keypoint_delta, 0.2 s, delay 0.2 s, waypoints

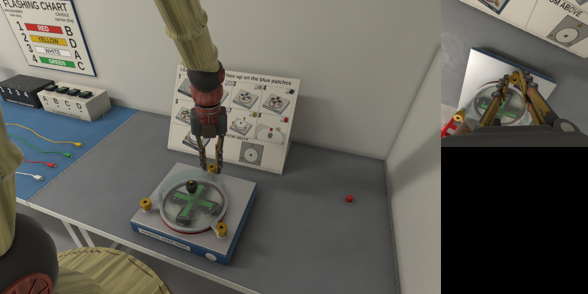R -40 521 589, 0 100 0, 100 0 6, 25. Base. Camera 1393, -2 61 79, 100 3 0

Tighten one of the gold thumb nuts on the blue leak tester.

R500501499494499499508499499 B500500500
